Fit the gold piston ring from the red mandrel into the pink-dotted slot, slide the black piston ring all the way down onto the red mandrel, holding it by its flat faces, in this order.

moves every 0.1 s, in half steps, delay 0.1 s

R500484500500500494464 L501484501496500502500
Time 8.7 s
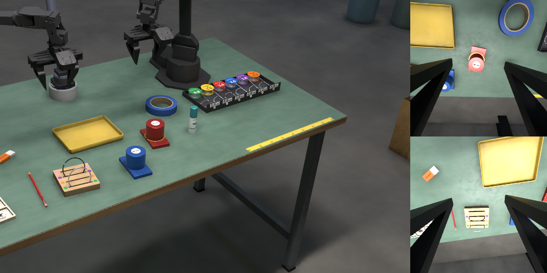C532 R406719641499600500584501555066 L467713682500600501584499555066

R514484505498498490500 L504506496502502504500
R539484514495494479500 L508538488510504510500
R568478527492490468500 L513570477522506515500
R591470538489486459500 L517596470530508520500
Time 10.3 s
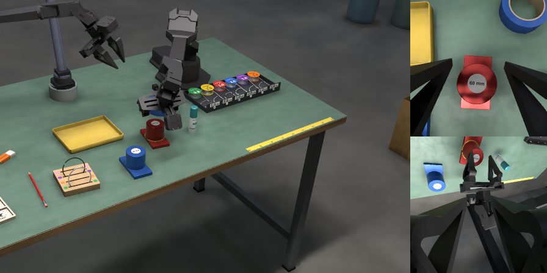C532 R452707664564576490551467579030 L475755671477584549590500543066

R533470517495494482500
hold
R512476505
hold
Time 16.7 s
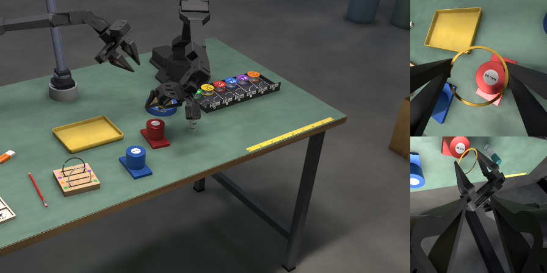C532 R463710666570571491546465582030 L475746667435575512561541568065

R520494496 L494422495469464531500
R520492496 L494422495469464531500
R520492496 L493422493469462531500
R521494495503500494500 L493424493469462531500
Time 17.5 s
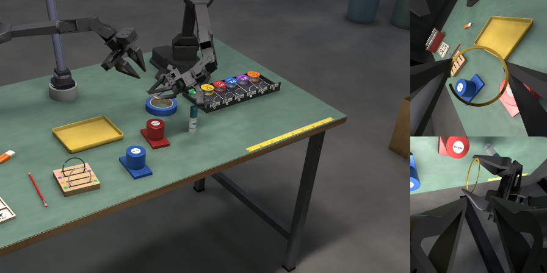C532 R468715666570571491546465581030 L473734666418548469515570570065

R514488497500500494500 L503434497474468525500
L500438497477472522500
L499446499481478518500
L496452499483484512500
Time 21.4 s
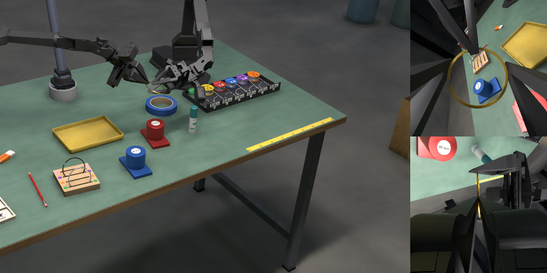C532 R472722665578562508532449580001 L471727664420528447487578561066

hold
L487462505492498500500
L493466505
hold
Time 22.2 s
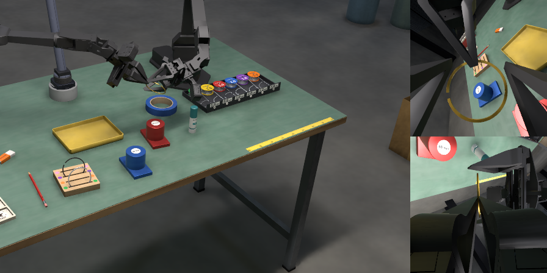C532 R472722665578562508532449580001 L469725666420528446487578561066

R498462496501500493500 L503438576
R482460484495492493500 L482446587493500499500
R465458467488484492500 L462456593493498499500
R443462444480474495500 L452468590
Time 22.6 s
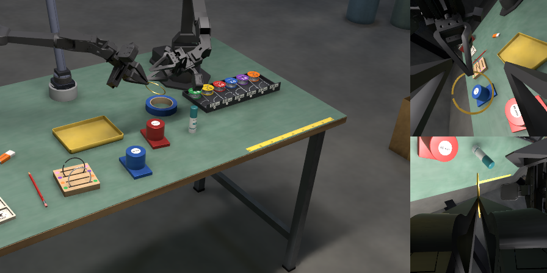C532 R471724664577563509531451581001 L469720676420528447487579560066

R429452426476468494500 L453474580
R418458415474464495500 L461478562
R412472413474464498500 L471480546
R410480414473464500500
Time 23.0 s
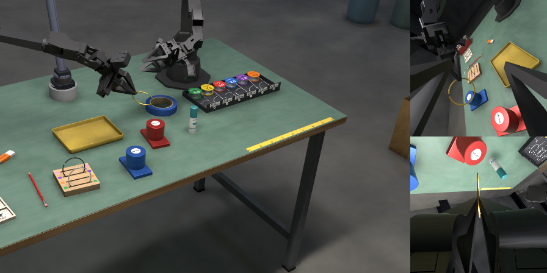C532 R462727654573567514515464592001 L462719687420528446487579560066

R413482417473464500500 L489482517
R413482417472462501500
R412482416472462501500
R409482413470462500500 L499480504
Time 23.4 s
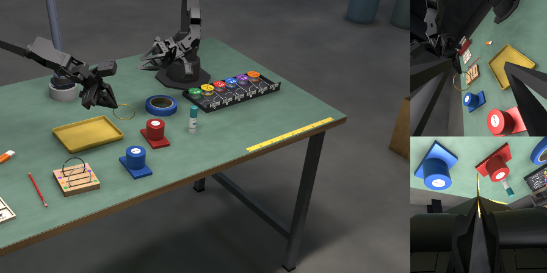C532 R449733642565573518496479598001 L461719690420528446487579560066

R409486413470464500500
R410488414470464500500
R412490416470464500500
R412490416469462501500
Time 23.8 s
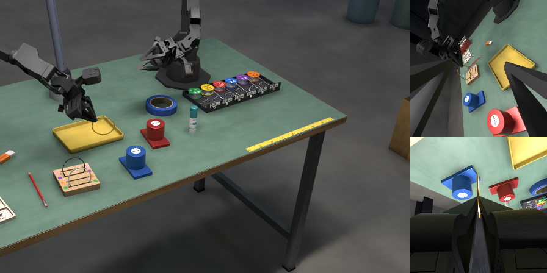C532 R436738629558579520476494597001 L461720690420528446487579560066

R413492414469462501500
R418496415469464501500
R423504421472466501500
R441526437479476502500
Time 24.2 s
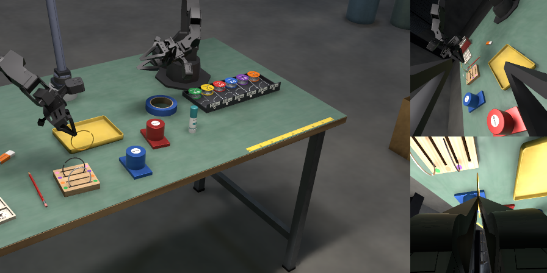C532 R423743616550585519455506589001 L461720690420528446487579560066

R460544455487484502500
R479546472
R492542485
R498530493
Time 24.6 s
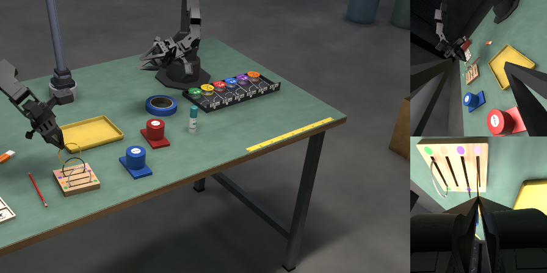C532 R416750609546587517447512584001 L461720690420528446487579560066

R500514497
hold
hold
R506500503500502497500
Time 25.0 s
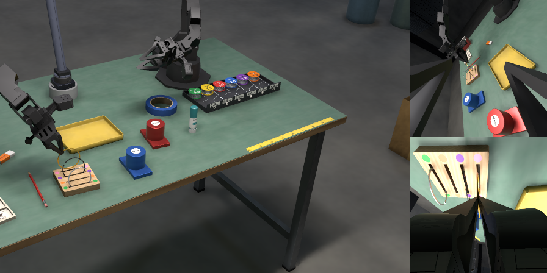C532 R416753609546587517447512584001 L461720690420528446487579560066

R509502508
R510508510
R510512510500502497500
R507516504
R504518501
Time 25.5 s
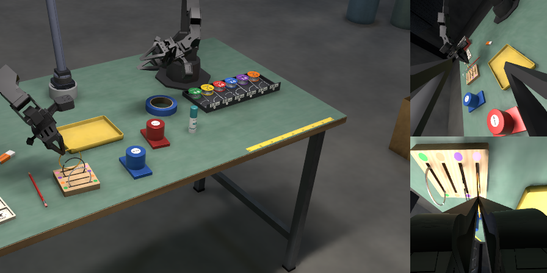C532 R417754610547587517447512584001 L461720690420528446487579560066

R503520500
R503518500
R503512500
hold
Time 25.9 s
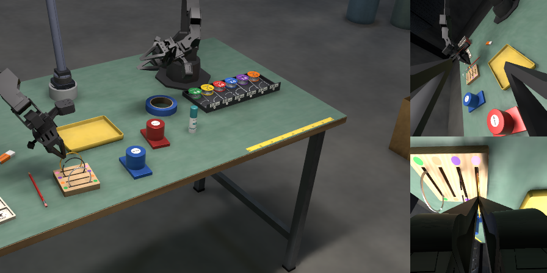C532 R417758610547587517448512584001 L461720690420528446487579560066

hold
hold
R504490498500500497514
R506484497498500496500
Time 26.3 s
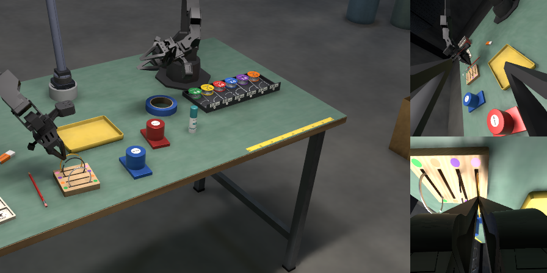C532 R417759610547587517448512584001 L461720690420528446487579560066

R506482497
hold
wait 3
R501454493494500495500
R498432490491500497500
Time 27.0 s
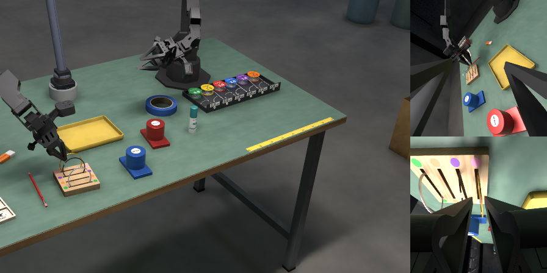C532 R417759610547587517448512584015 L461720690420528446487579560066

R505422488482502505500
R518418489471504511500
R528436493464506518500
R532454495461504521500
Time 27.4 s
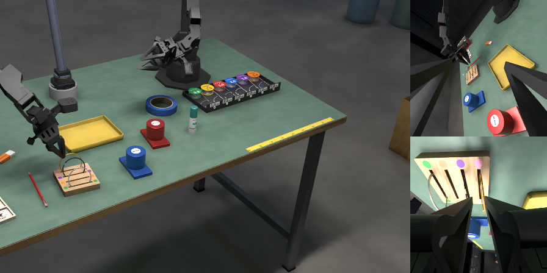C532 R417755608540591510449513585015 L461720690420528446487579560066

R532464495463504520500
R528480493470504518500
R524492495476502514500
R521498495
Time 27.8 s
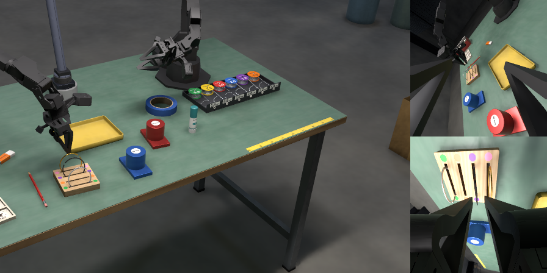C532 R420751608529596492449522583015 L461720690420528446487579560066

R520502494
R520504494494500497500
hold
hold
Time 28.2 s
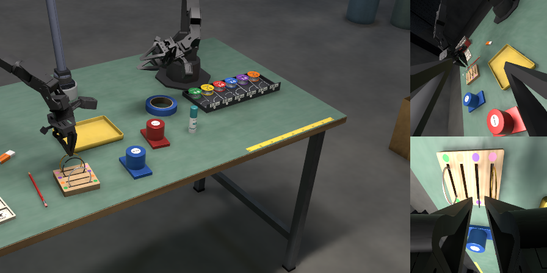C532 R422754607525596488448523582015 L461720690420528446487579560066

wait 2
R507494498500500497500
R504500498
R504504498
R503506497501502499500
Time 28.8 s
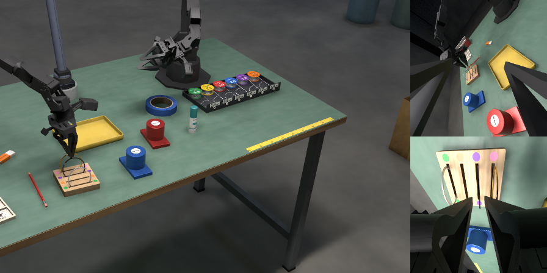C532 R422754607525596488448524582015 L461720690420528446487579560066

R503508497501502499500
R501508496
hold
hold
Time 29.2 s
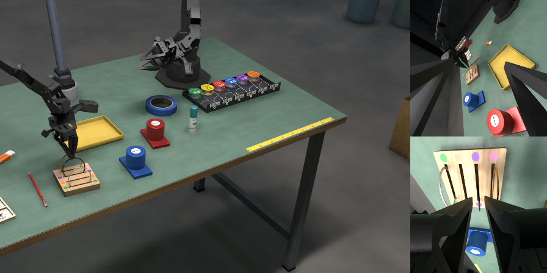C532 R423756607525596488449523583015 L461720690420528446487579560066

hold
hold
R504486498498500496497
R507478498
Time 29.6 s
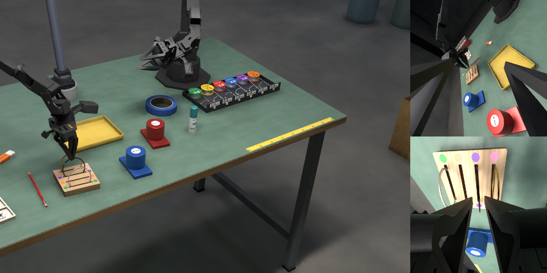C532 R423756607525596488449523583015 L461720690420528446487579560066

R507476498497500494497
hold
R507474498498500493497
hold
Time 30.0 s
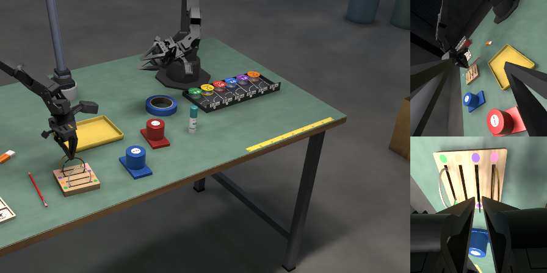C532 R423757607525596488449524583004 L461720690420528446487579560066

R507474498498500493497
hold
hold
R507448501497500492500
R506418503
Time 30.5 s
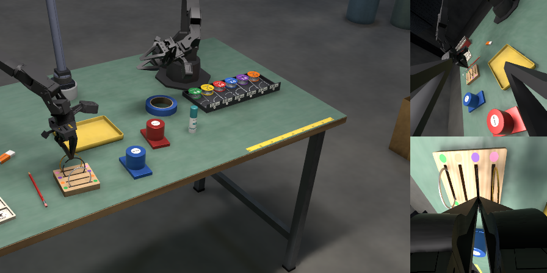C532 R423757607525596488449523583001 L461720690420528446487579560066

R503386506
R503354506495500487500
R504344504
R503352503
